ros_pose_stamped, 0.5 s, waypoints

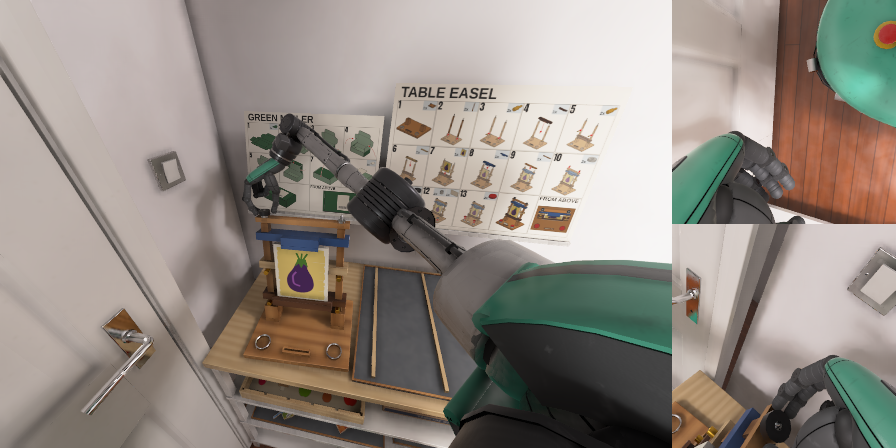R 628 -214 1159, -18 7 -98, 55 83 -5, 31, tips 15 24 125, 24 70 126, 6 69 125, -10 40 66, -22 39 60. L 4 360 482, -68 16 -72, -73 -9 67, 25, tips 15 -27 124, 21 -67 126, 4 -66 125, -12 -68 122, -27 -70 109. Base. Head -36 31. Camera 83 -53 1451, 68 -50 -53, -59 -81 1
right_pose: {position: {x: 0.6284, y: -0.2139, z: 1.1595}, orientation: {x: -0.290, y: -0.952, z: -0.005, w: 0.098}}
right_gripper: {position: 0.0308}
right_thumb: {thumb_x: 0.0148, thumb_y: 0.0237, thumb_z: 0.1248}
right_index: {index_x: 0.0236, index_y: 0.0697, index_z: 0.1257}
right_middle: {middle_x: 0.0063, middle_y: 0.0694, middle_z: 0.1252}
right_ring: {ring_x: -0.0102, ring_y: 0.0401, ring_z: 0.0660}
right_little: {little_x: -0.0217, little_y: 0.0390, little_z: 0.0597}
left_pose: {position: {x: 0.0040, y: 0.3600, z: 0.4821}, orientation: {x: 0.664, y: -0.646, z: -0.324, w: 0.192}}
left_gripper: {position: 0.0250}
left_thumb: {thumb_x: 0.0153, thumb_y: -0.0267, thumb_z: 0.1243}
left_index: {index_x: 0.0209, index_y: -0.0668, index_z: 0.1257}
left_middle: {middle_x: 0.0042, middle_y: -0.0665, middle_z: 0.1249}
left_ring: {ring_x: -0.0124, ring_y: -0.0676, ring_z: 0.1217}
left_little: {little_x: -0.0274, little_y: -0.0696, little_z: 0.1090}
base: {forward: 0.0000, left: 0.0000, turn_left: 0.000}
head: {pan: -0.627, tilt: 0.542}

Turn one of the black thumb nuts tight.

right_pose: {position: {x: 0.6292, y: -0.2138, z: 1.1586}, orientation: {x: -0.292, y: -0.951, z: -0.004, w: 0.099}}
right_gripper: {position: 0.0074}
right_thumb: {thumb_x: 0.0158, thumb_y: 0.0384, thumb_z: 0.1221}
right_index: {index_x: 0.0229, index_y: 0.0583, index_z: 0.1240}
right_middle: {middle_x: 0.0063, middle_y: 0.0607, middle_z: 0.1237}
right_ring: {ring_x: -0.0102, ring_y: 0.0401, ring_z: 0.0650}
right_little: {little_x: -0.0207, little_y: 0.0390, little_z: 0.0587}
left_pose: {position: {x: 0.0040, y: 0.3605, z: 0.4821}, orientation: {x: 0.664, y: -0.646, z: -0.324, w: 0.192}}
left_gripper: {position: 0.0252}
left_thumb: {thumb_x: 0.0154, thumb_y: -0.0264, thumb_z: 0.1243}
left_index: {index_x: 0.0209, index_y: -0.0667, index_z: 0.1249}
left_middle: {middle_x: 0.0041, middle_y: -0.0658, middle_z: 0.1249}
left_little: {little_x: -0.0273, little_y: -0.0702, little_z: 0.1092}
base: {forward: -0.0001, left: -0.0002, turn_left: 0.000}
head: {pan: -0.625, tilt: 0.542}
